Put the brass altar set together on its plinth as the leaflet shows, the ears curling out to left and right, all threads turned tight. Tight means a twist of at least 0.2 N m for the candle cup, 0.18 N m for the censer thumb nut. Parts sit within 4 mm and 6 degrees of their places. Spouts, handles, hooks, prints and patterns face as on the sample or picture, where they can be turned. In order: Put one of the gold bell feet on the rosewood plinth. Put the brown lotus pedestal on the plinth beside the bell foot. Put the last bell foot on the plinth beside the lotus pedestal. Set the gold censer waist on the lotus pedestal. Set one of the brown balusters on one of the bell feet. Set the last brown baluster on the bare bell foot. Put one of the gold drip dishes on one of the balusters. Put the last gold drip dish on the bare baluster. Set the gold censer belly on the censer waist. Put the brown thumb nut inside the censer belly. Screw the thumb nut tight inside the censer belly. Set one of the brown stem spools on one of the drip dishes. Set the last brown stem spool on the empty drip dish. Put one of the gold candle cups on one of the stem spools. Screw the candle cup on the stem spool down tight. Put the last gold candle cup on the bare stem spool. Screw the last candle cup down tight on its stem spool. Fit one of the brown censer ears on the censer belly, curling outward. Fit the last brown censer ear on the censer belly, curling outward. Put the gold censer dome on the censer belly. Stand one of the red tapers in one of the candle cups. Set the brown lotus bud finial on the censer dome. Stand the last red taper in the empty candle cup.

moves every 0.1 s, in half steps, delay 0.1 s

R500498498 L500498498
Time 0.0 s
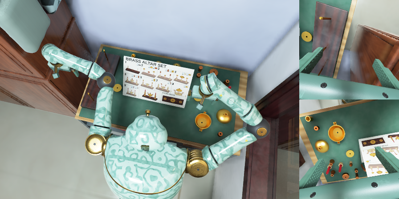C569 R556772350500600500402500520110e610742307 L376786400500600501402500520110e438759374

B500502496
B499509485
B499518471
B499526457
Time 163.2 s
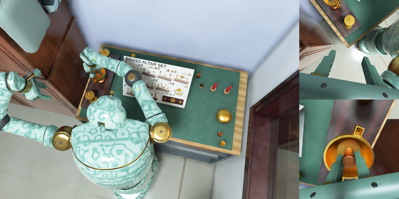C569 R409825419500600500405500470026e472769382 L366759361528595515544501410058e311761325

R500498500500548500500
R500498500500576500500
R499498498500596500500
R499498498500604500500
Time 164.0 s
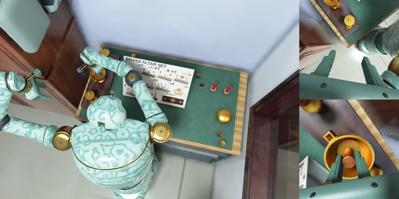C569 R409825419500600500432500573026e472770383 L366759361528595515544501410058e311761325

R500498500500606500500
R498498501500608500500
R498498501500608500500
R498498501500606500500e498514501
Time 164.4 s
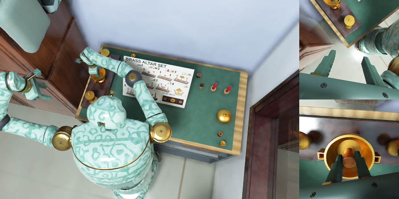C569 R409825419500600500505500600026e472771383 L366759360528595515544501410058e311761325

R498498501500606500500
R498498501500606500500
R498498501500606500500
R498498501500606500500
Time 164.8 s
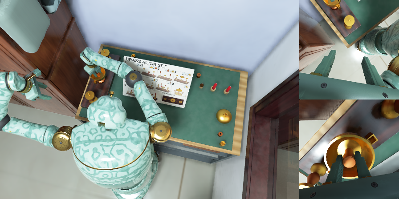C569 R409825419500600500575500566026e472774383 L366759360528595515544501410058e311761325

R498498501500606500500
R498498501500606500500
R498498501500608500500
R500498500500608500500
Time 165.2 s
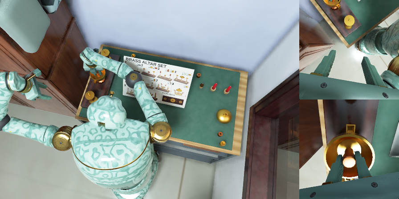C569 R409825419500600500600500492026e472775383 L366759360528595515544501410058e311761325

R500498500500606500500
R500498500500606500500e496516499
R500498500500606500500
R500498500500606500500
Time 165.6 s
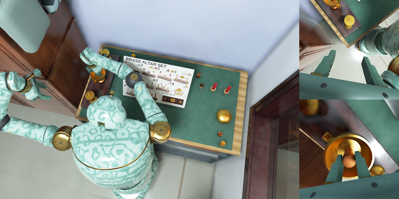C569 R409825419500600500556500417026e472778383 L366759361528595515544501410058e311761325

R500498500500606500500
R500498500500606500500e498500501
R500498500500606500500
R500498500500608500500e500498500
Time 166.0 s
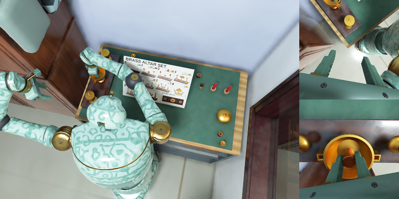C569 R409825419500600500489500401026e471779383 L366759361528595515544501410058e311761325

R500498500500606500500
R500498500500588500500
R500498500500566500500
R498498501500556500500e490530492
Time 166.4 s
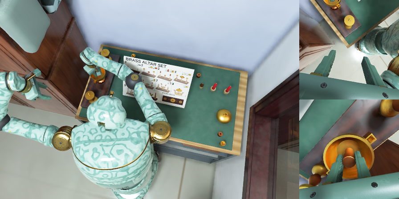C569 R409825419500600500424500435026e471780383 L366759361528595515544501410058e311761325

R498498501500546500500
R498498501500526500500
hold
hold
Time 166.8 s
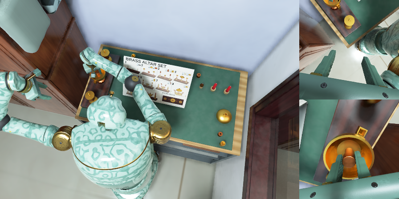C569 R409825419500600500407500462026e469785382 L366759360528595515544501410058e311761325

R500500500500500500500
hold
hold
hold
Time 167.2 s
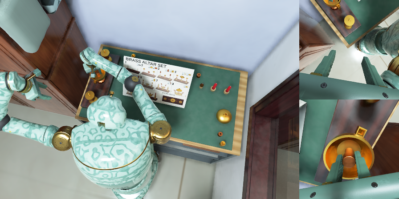C569 R409825419500600500407500463026e469785382 L366759360528595515544501410058e311761325

hold
R500500500500500500500
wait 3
R500500500500498500511
hold
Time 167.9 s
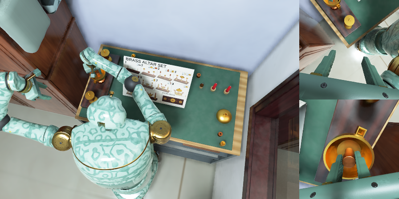C569 R409825419500600500407500463036e469785382 L366759361528595515544501410058e311761325

hold
R501498498500500500500
R501498498500490500500
R500498500501464502500e507486504
R500498500501438502500e510472508
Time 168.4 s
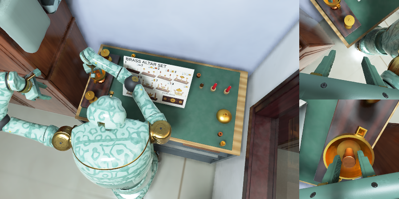C569 R409825419500600499410500457037e470784382 L366759361528595515544501410058e311761325

R499498498500414500500
R499498498500400500500e507472504
R500498500500394500500
R502498499500394500500
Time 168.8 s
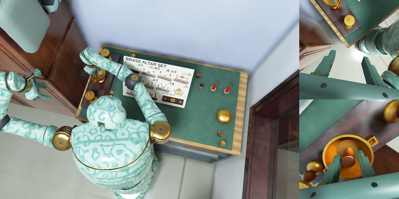C569 R408825419500600500447500415037e471780383 L366759361528595515544501410058e311761325

R501498498500394500500
R501498498500394500500
R499498498500394500500
R499500498500394500500
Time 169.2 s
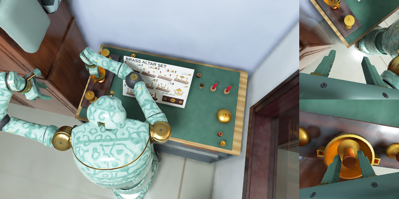C569 R409825419500600500523500403037e472776383 L366759361528595515544501410058e311761325

R500498500500394500500
R502498499500394500500
R501500498500394500500
R502498499500394500500
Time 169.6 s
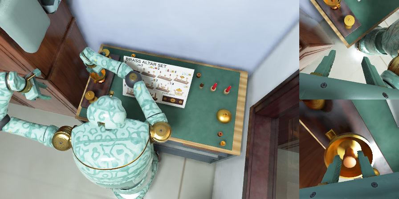C569 R409825419500600500591500458037e472774383 L366759361528595515544501410058e311761325

R500498500500394500500
R499498498501394502500
R499498498501394502500e503506503
R502498499500394500500
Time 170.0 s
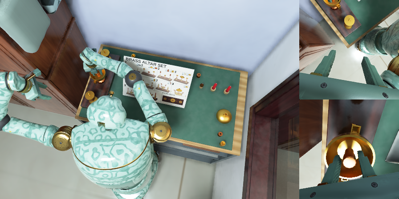C569 R409825419500600500593500536037e472773383 L366759361528595515544501410058e311761325

R502500499500394500500
R500500500500394500500
R500498500500394500500
R500498500500394500500
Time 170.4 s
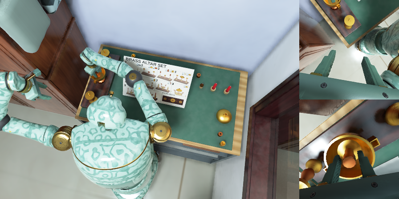C569 R409825419500600500540500592037e472772383 L366759361528595515544501410058e311761325

R501498498500394500500
R501500498500394500500
R501498498500394500500
R499498498500394500500
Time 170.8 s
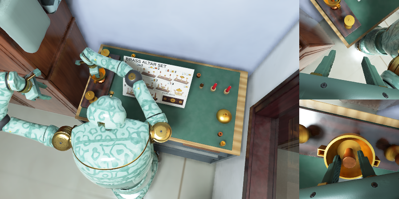C569 R409825419500600500462500592037e472770383 L366759361528595515544501410058e311761325

R500498500500394500500
R502500499500394500500
R501500498498394501500
R500498500500396500500
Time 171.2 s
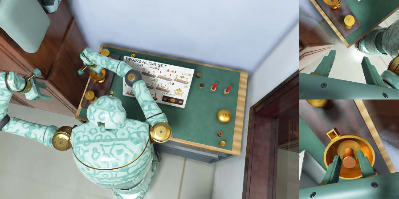C569 R409825419500600500411500546037e472769382 L366759361528595515544501410058e311761325

R500498500500398500500
R499498498500416500500
R501498498500456500500
hold
